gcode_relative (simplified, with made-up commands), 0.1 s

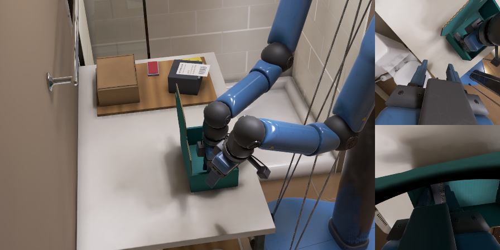R 496 53 884, 11 -2 -99, -14 -99 0, 38. L 525 213 1031, 22 -35 -91, -86 -52 -1, 50. Base. Camera 867 1162 2057, -20 -74 -64, -96 29 -3

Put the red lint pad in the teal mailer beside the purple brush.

T1 G91 G1 X-5.7 Y-1.5 Z22.6
